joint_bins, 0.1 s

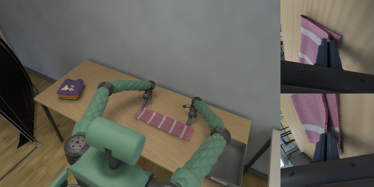R joints 82 18 -109 52 -56 107 -58, 852 -143 30, -74 2 -67, 67 3 -74, 3. L joints 84 27 -113 55 123 -107 -64, 846 278 29, -74 -4 -67, 67 -1 -74, 3. Torso joints 701. Base. Camera -189 -260 1332, 63 35 -70, 49 -87 1

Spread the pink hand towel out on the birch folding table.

128 126 128 125 128 129 126 0 128 127 128 126 128 127 127 1 128 128 128 128
